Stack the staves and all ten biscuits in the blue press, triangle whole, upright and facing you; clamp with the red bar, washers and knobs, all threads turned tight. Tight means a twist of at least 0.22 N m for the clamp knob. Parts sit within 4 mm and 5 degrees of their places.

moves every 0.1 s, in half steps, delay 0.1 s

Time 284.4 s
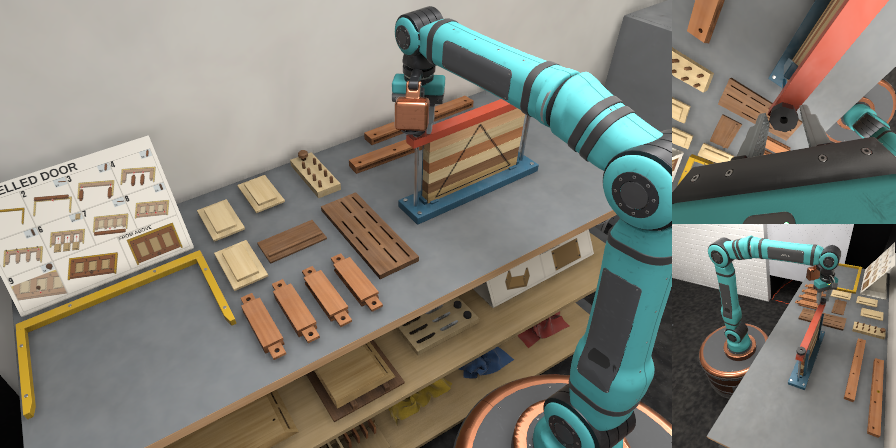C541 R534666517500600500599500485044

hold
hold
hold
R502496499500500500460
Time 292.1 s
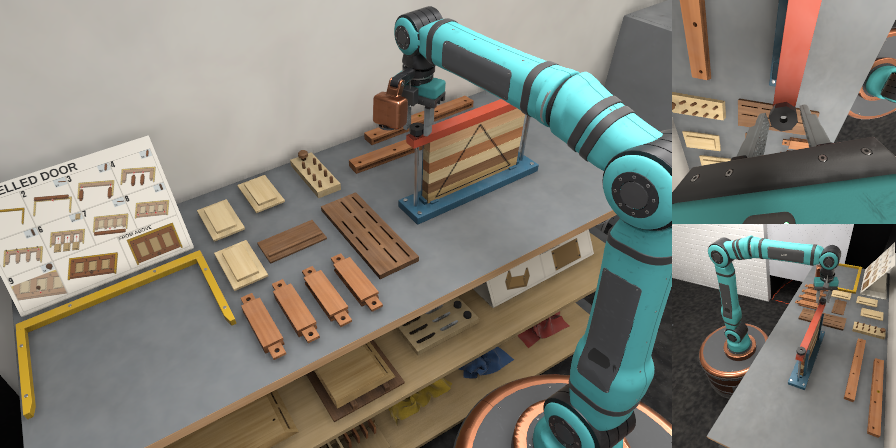C541 R534666517500600500584500446044

R500498497500400500500
R502498499500442500500
hold
hold
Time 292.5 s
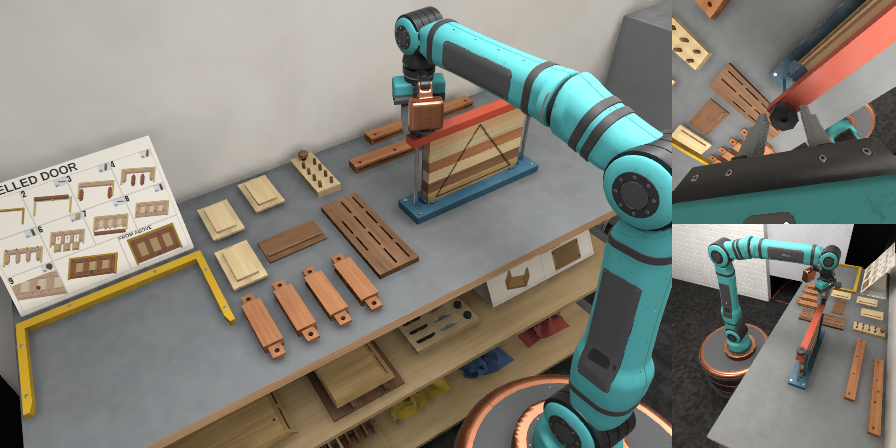C541 R534666516500600500600500504044

hold
R500496497500500500460
R500496497500500500460
R500498497500500500464
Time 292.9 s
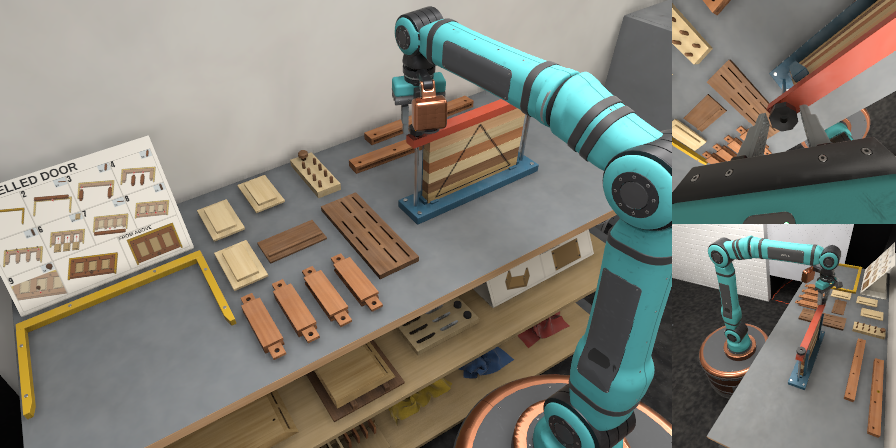C541 R534666517500600500600500508036

hold
R502498499500508500500
R502498499500544500500
R502498499500588500500
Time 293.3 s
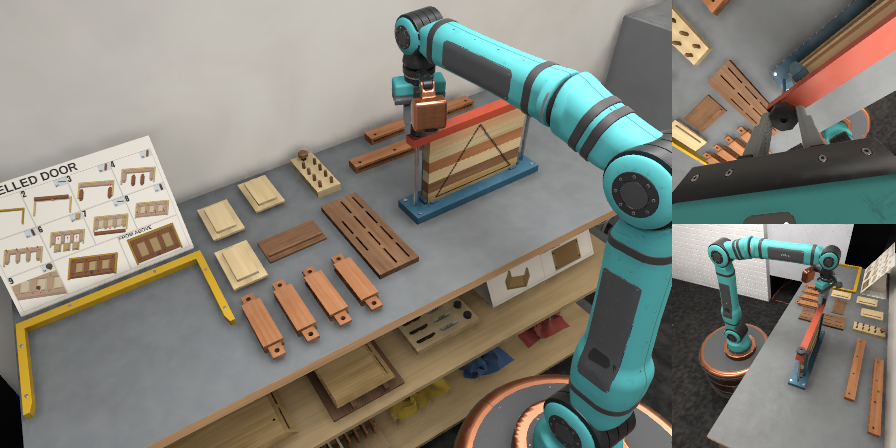C541 R534666517500600500600500506034

R502498499500624500500
R500498497500642500500
R500496497500646500500
R502496499500648500500
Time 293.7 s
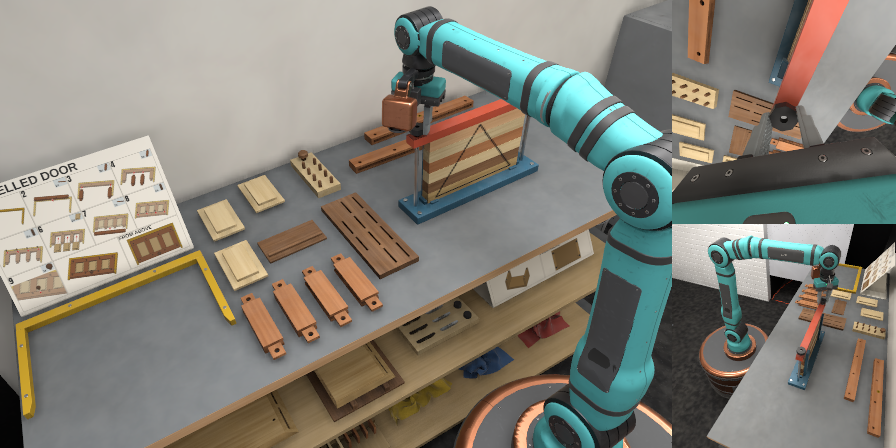C541 R534666517500600500584500446034

R502496499500648500500
R503496497500650500500
R503496497500650500500
R502496496500650500500
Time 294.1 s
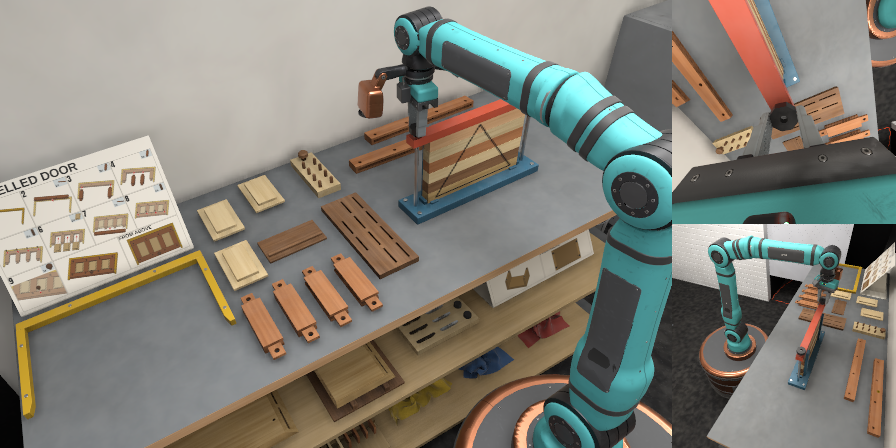C541 R534666517500600500519500402034

R502496496500650500500
R502496496500650500500
R502496496500650500500
R502496496500648500500
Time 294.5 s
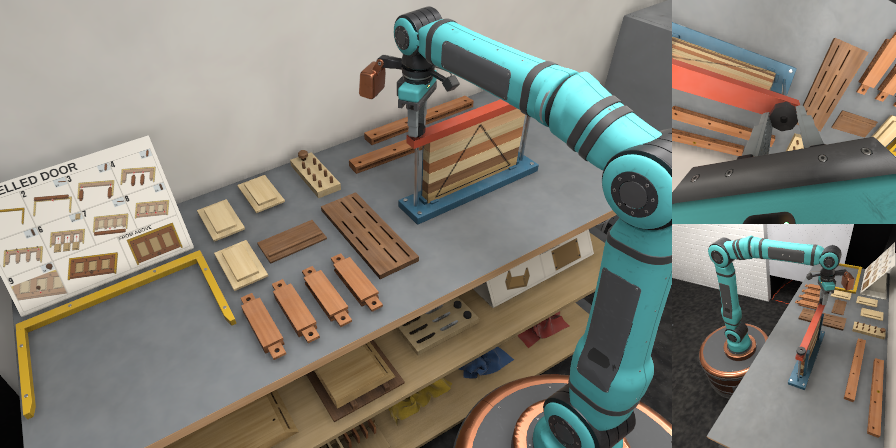C541 R534667517500600500442500418034

R502496496500648500500
R502496496500650500500
R502496496500650500500
R502496496500650500500
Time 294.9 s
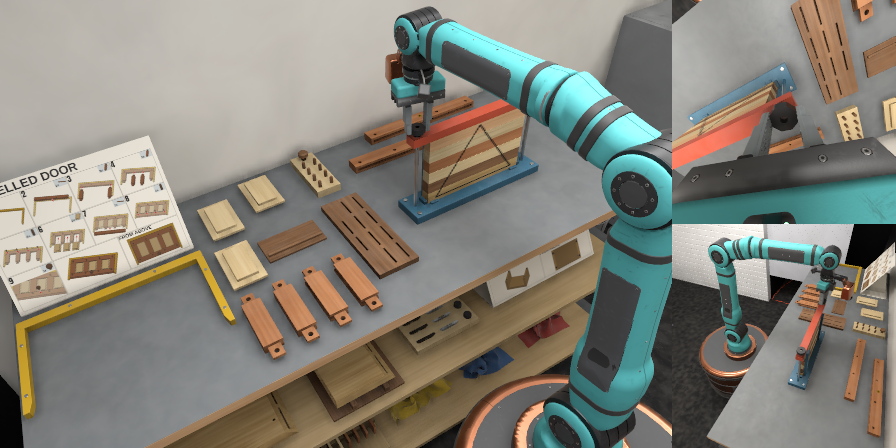C541 R534667517500600500401500485034

R502496496500650500500
R502496496500650500500
R502496496500650500500
R500496497500650500500
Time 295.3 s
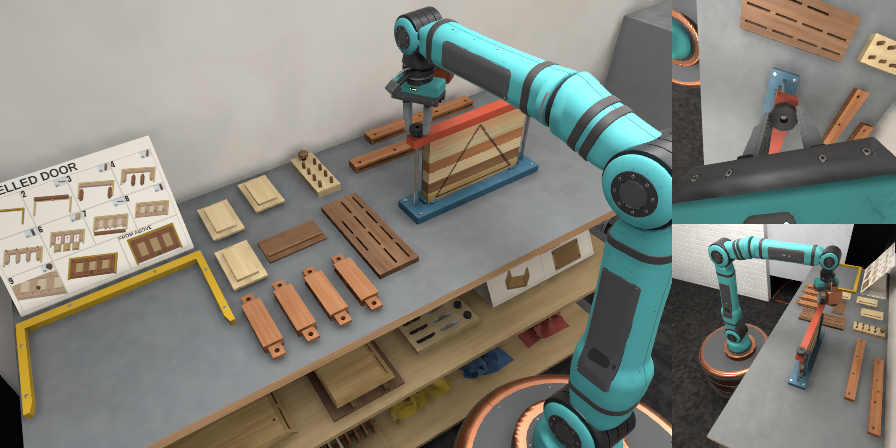C541 R534667517500600500421500561034

R499496496500650500500
R499496496500650500500
R500496497500650500500
R500494497500644500500
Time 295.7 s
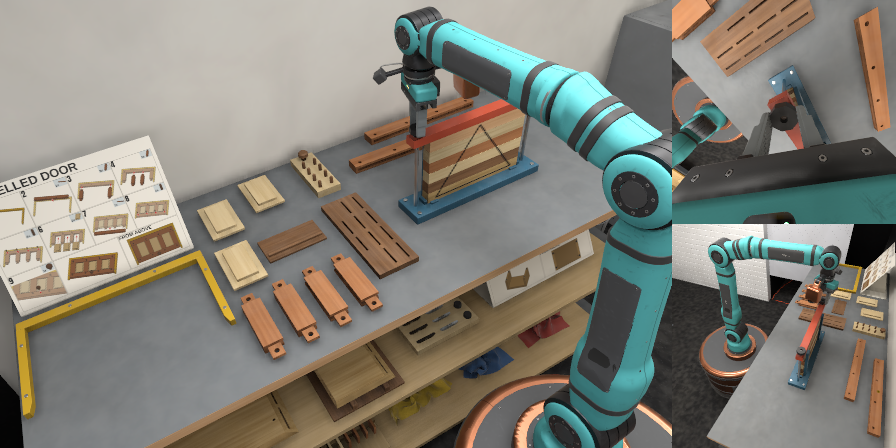C541 R534667517500600500489500599034

R500494497500606500500
R502496496500566500500
hold
hold
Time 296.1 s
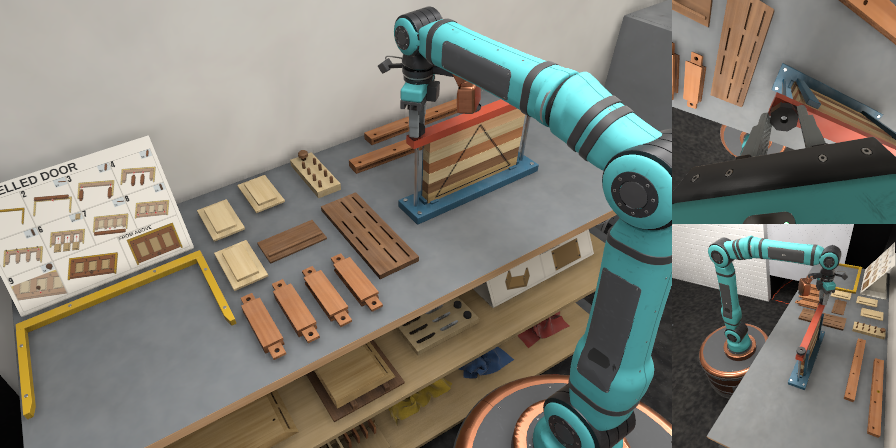C541 R534667517500600500541500591037

hold
hold
R500496497498502501511
hold
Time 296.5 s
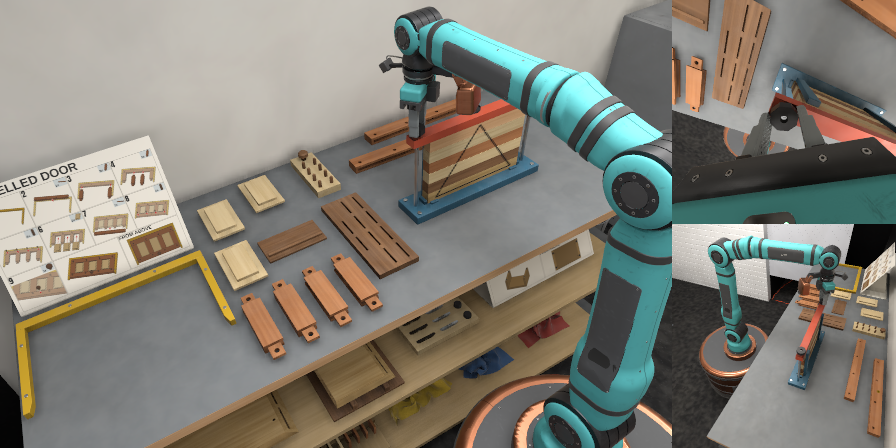C541 R534667517500600500543500590037

hold
R502498499500502500500
R502494499
R502476499
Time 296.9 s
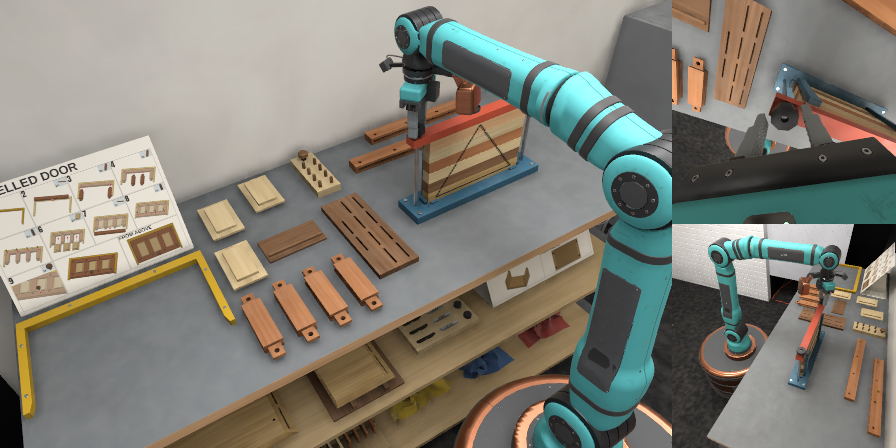C541 R534666517500600500544500590048

R503452500
R509420505500494500500
R521402516500484500500
R550410542500458500500
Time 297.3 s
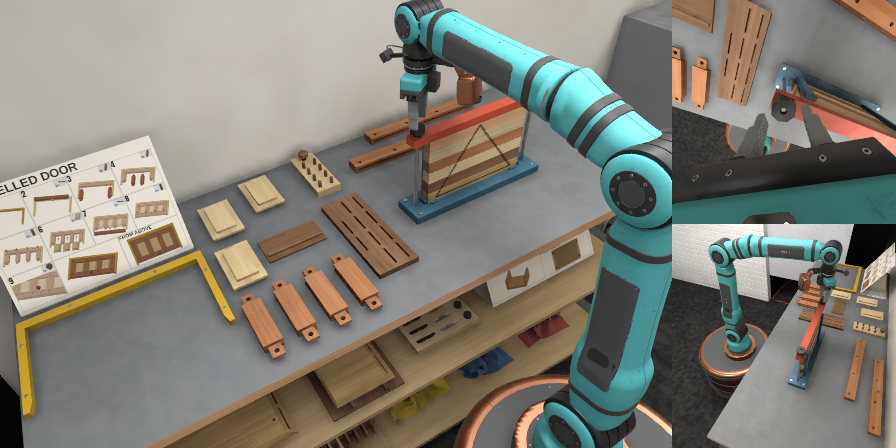C541 R534659517500600500543500590048

R579432567500430500500
R600456583500404500500
R608470587500388500500
R609476581500378500500
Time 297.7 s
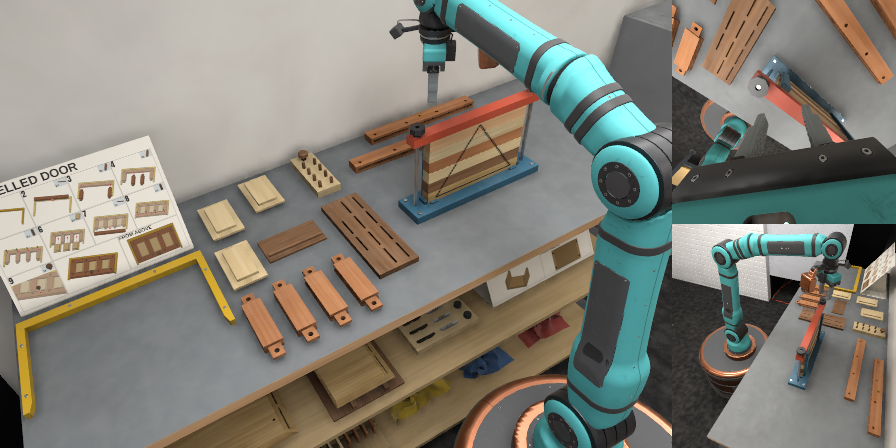C541 R545648527500600500508500600048

R609482576502372499500
R607486570502370499500
R608488564502368499500
R607492557502366499500
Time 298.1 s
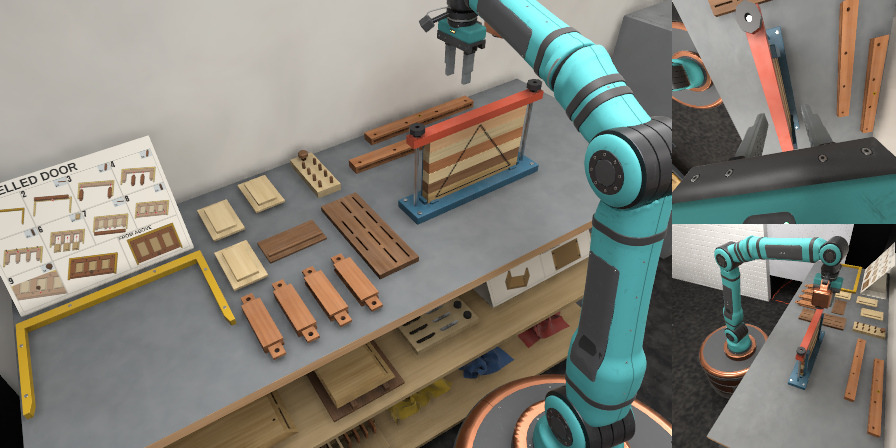C541 R561646539500600499444500583048

R607496554502366499500
R609500550503366500500
R611502546501368502500
R613506542500368500500
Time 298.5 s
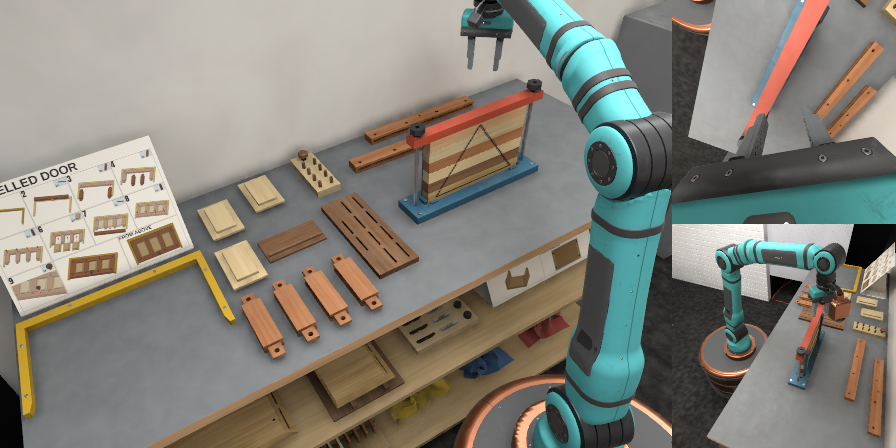C541 R578645548500600500403500524048

R616510539500368500500
R620516535502370499500
R623522533502372499500
R625536532502378499500
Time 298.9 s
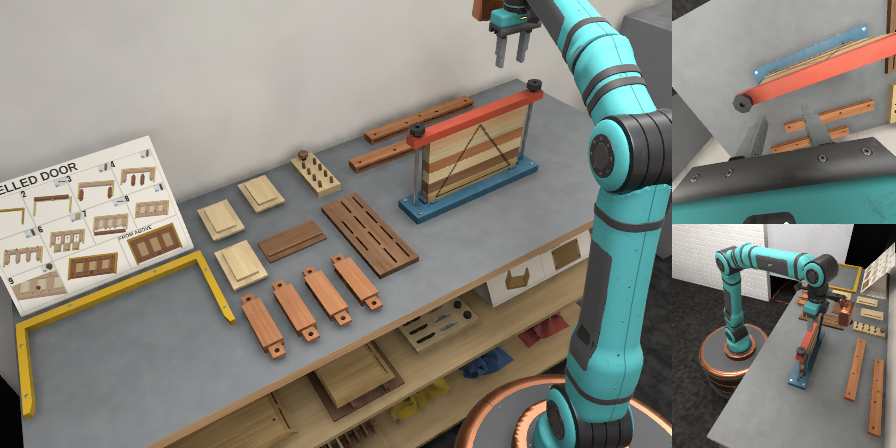C541 R596647554500600500410500456048

R618552532500388500500
R583572525500412500500
R540584514500436500500
R510578502
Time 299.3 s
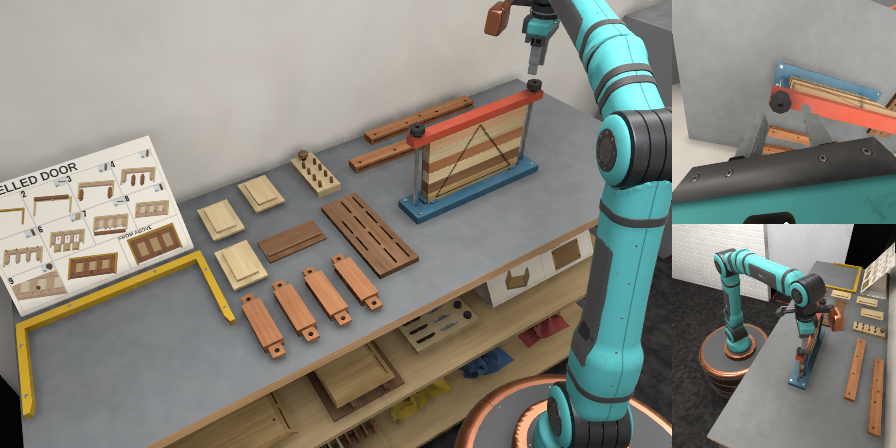C541 R613656559499600500449500414048

R497562497502482499500
R497538497
R499518498500498500460
R499506498500500500460
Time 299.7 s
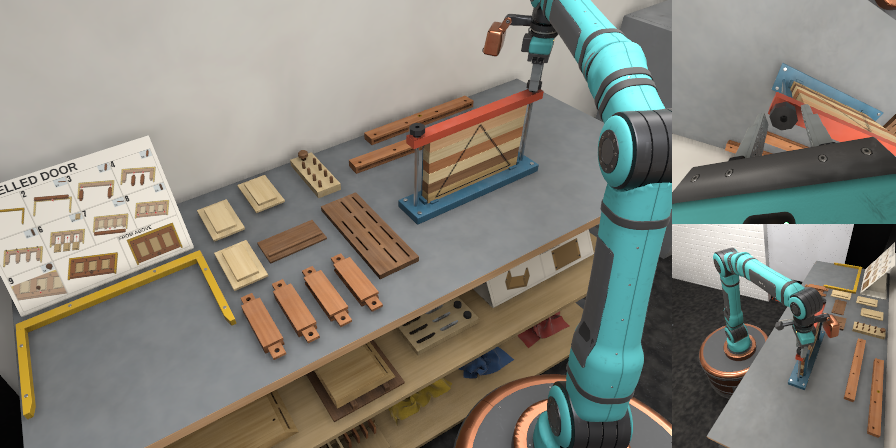C541 R613666560500600500460500409048

R499500498500500500460
R497498497500500500490
R497498497500508500490
R497498497500544500490
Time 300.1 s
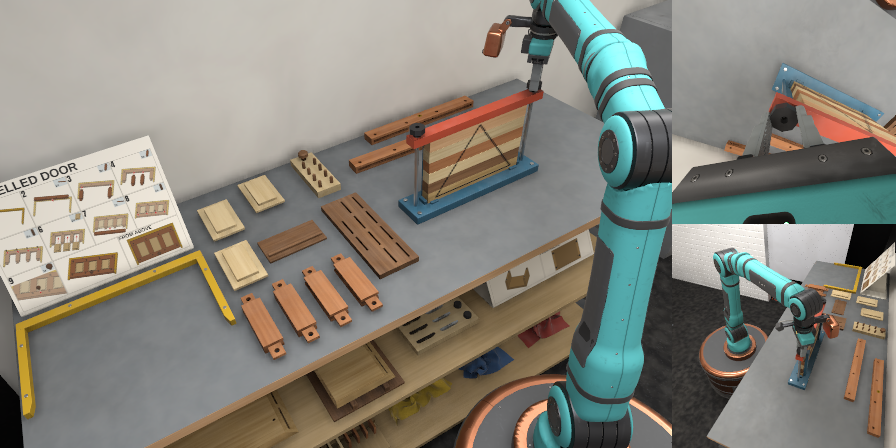C541 R613666560500600500460500409034

R497498497500586500500
R499498498500620500500
R499498498500636500500
R499498498500642500500
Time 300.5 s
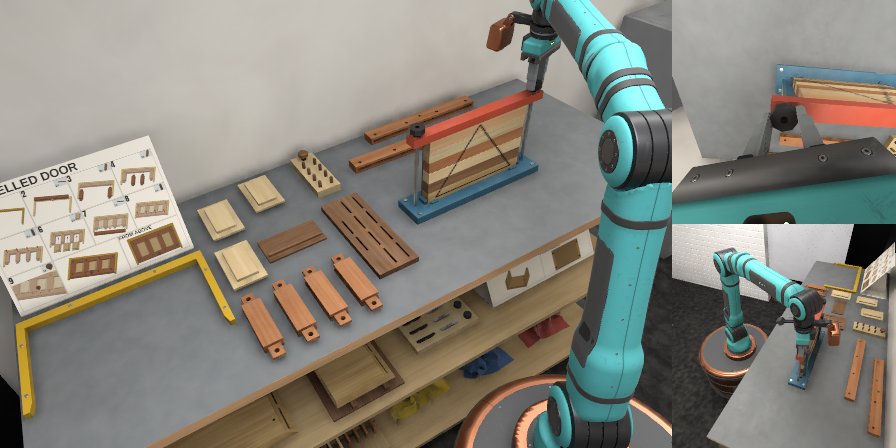C541 R613666560500600500425500434034

R499498498500644500500
R499498498500646500500
R499498498500646500500
R499498498500646500500
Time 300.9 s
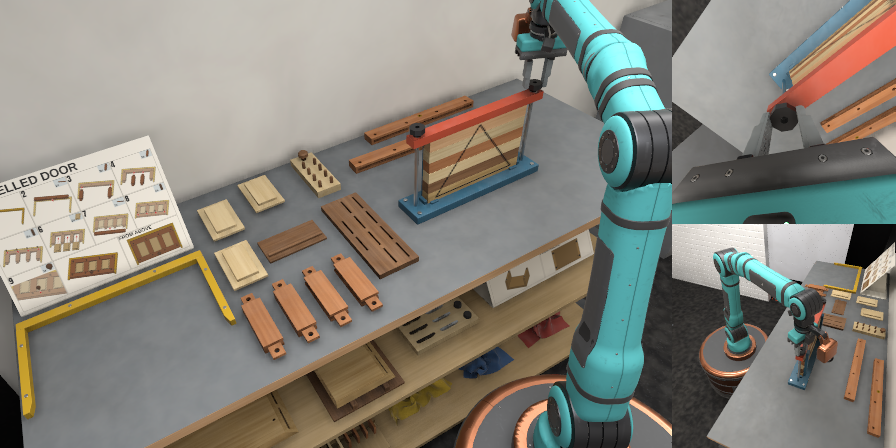C541 R613666560500600500400500506034

R500498497500644500500
R500498497500644500500
R500498497500644500500
R500498497500646500500
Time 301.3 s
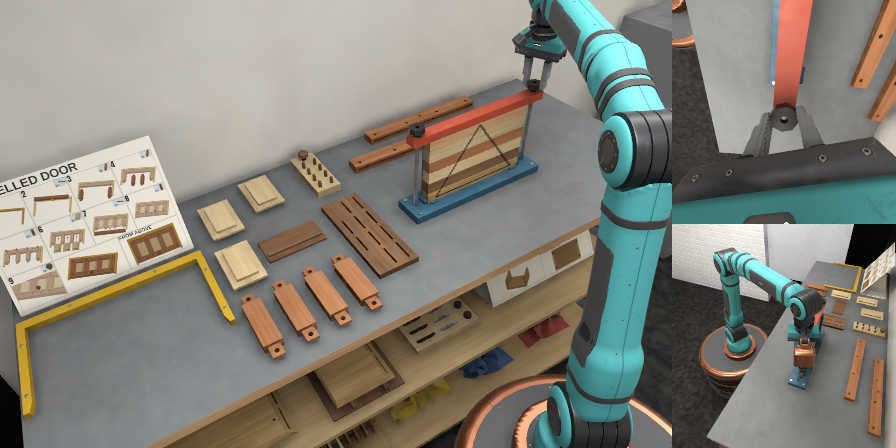C541 R613666560500600500433500574034

R500498497500646500500
R500498497500646500500
R500498497500646500500
R500498497500646500500
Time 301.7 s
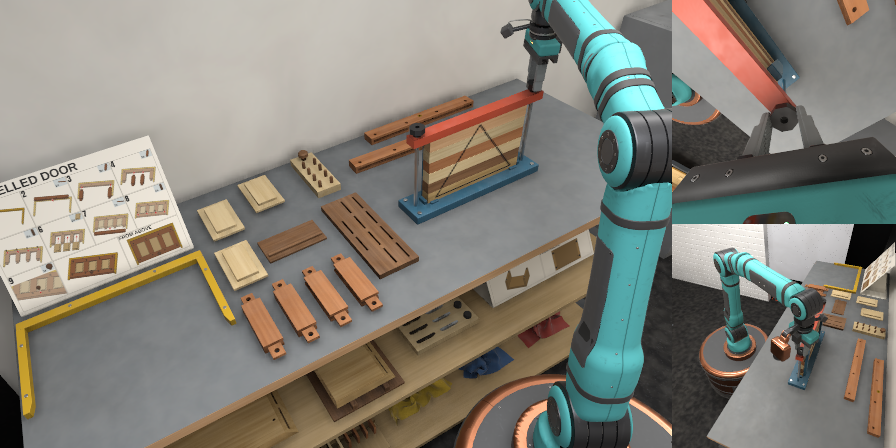C541 R613666560500600500505500600034

R502498496500646500500
R500498497500648500490
R500496497500642500490
R500496497500606500490
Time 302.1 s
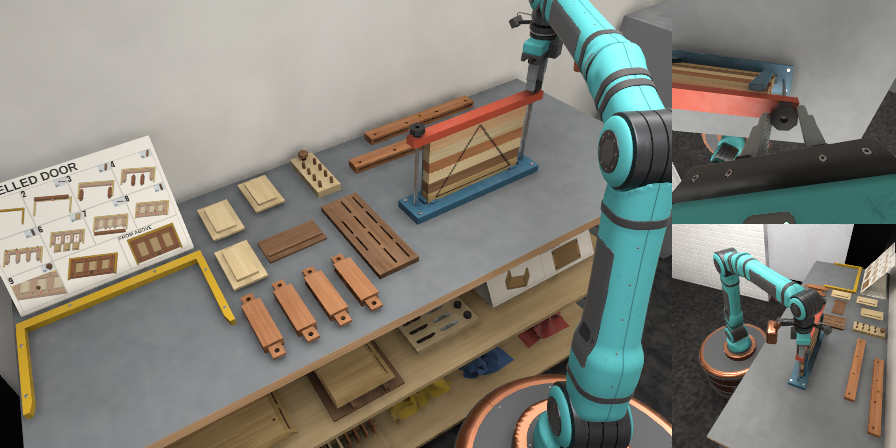C541 R613666560500600500573500569037

R500496497500562500490
R499496498500528500490
R499496498500512500490
hold
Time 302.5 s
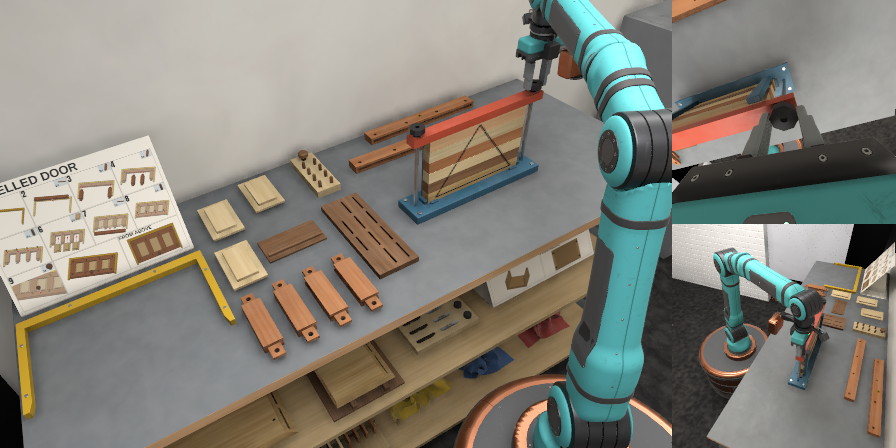C541 R613666560500600500592500540036

hold
hold
hold
R499496498500504500512
hold
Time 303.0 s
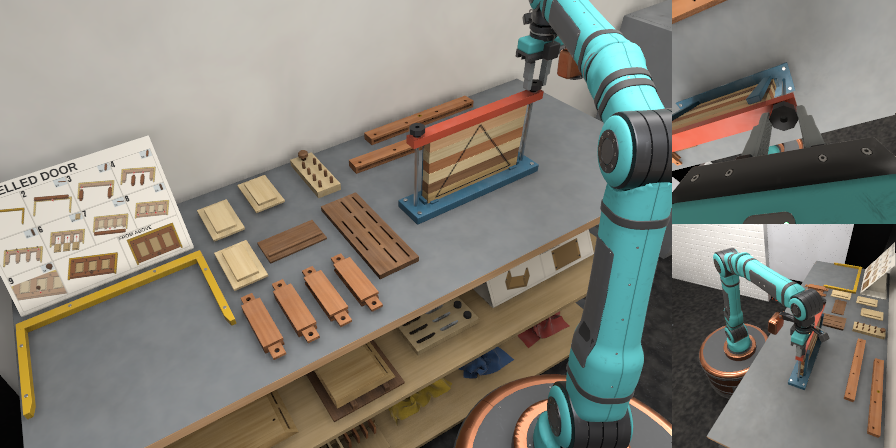C541 R613666560500600500592500539046

hold
hold
R499488496
R499468496
R502438493
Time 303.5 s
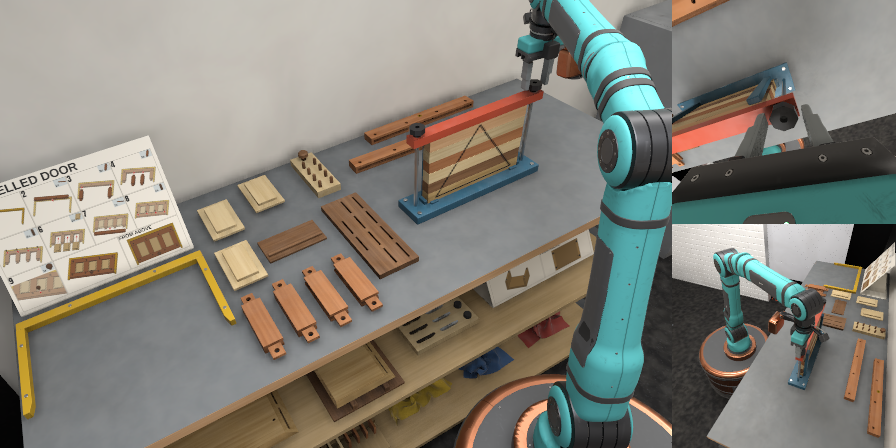C541 R613666560500600499593500538048

R507410486500502500500
R525410461503508500500
R551438424500518500500
R576470388500526500500
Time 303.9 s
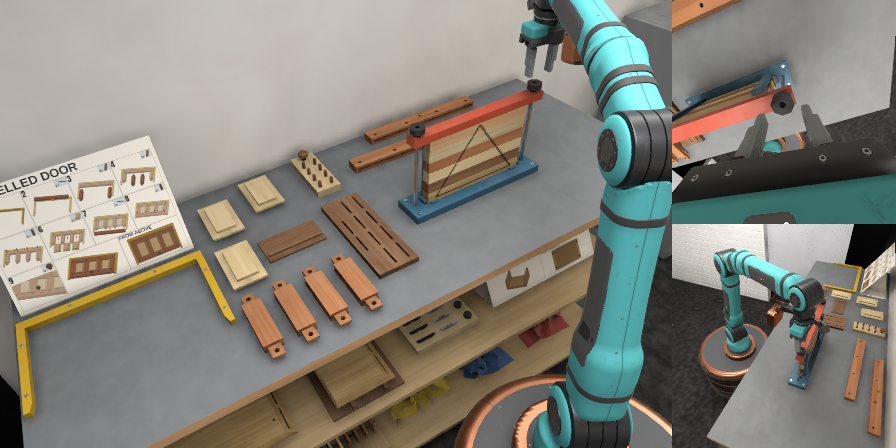C541 R614655558500600500593500537048

R591492368500534500500
R592502367500536500522
R586504375500534500500
R573504393499528498500
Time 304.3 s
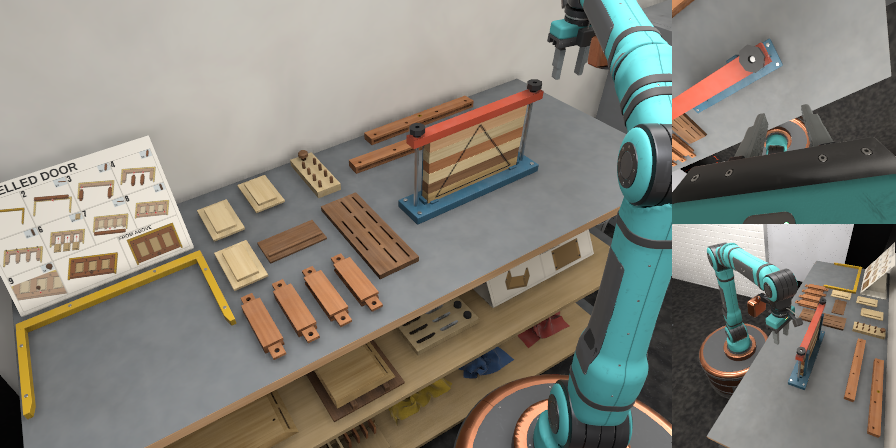C541 R627652541499600500598501522056

R555502416499518498500
R537500444499512498500
hold
R508498485
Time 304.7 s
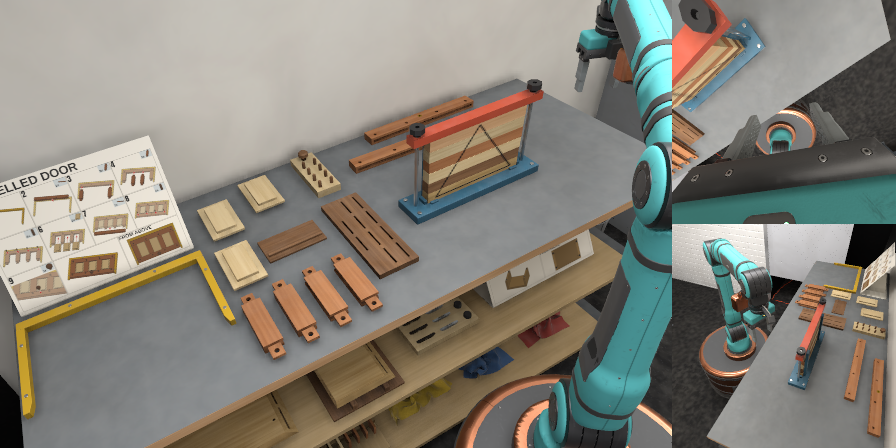C541 R637653526499600500600501510070

hold
hold
hold
hold
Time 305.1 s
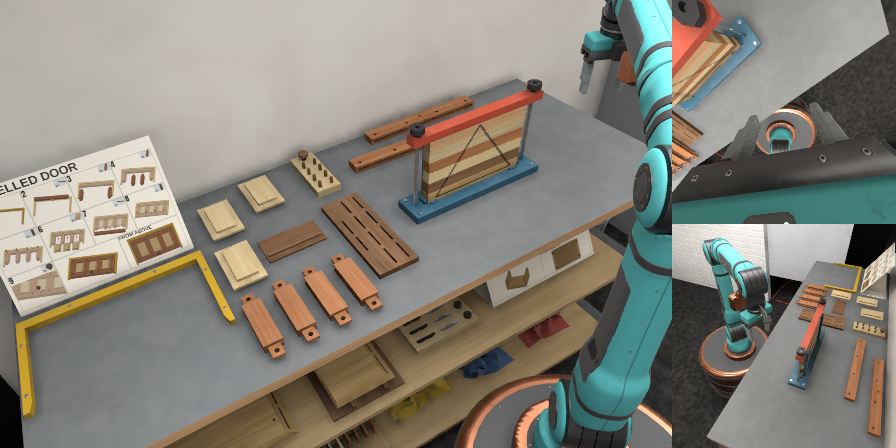C541 R638653525500600500600500508070

hold
hold
R497498497
R495498497
hold
R497496497
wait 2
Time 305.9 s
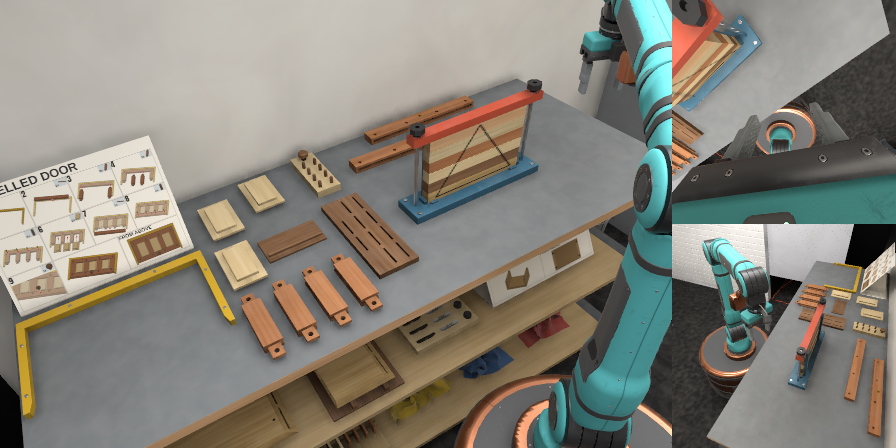C541 R637653525500600500600500508070

hold
hold
hold
hold
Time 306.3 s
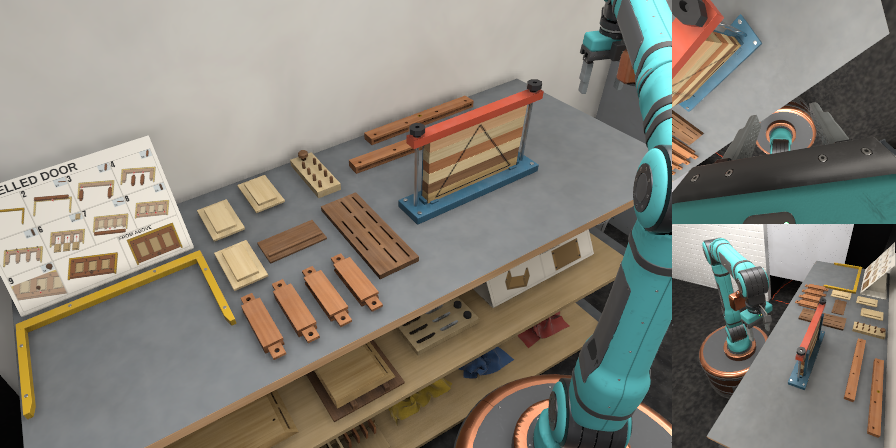C541 R638653525500600500600500508070

hold
hold
hold
hold
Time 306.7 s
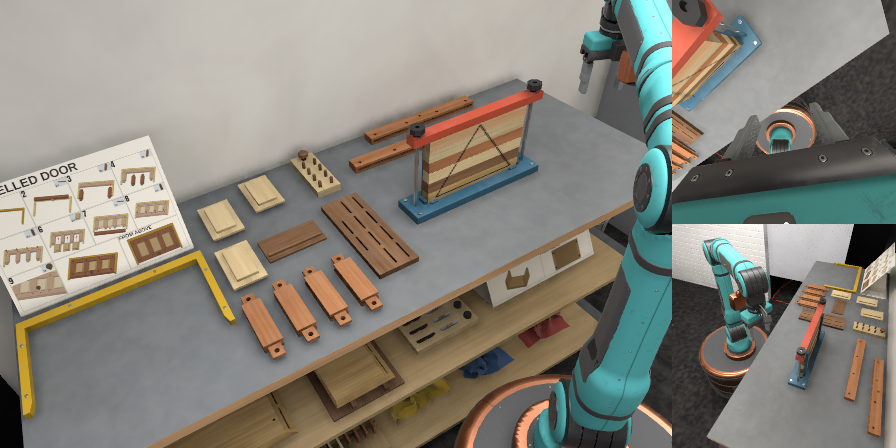C541 R638653525500600500600500508070

done
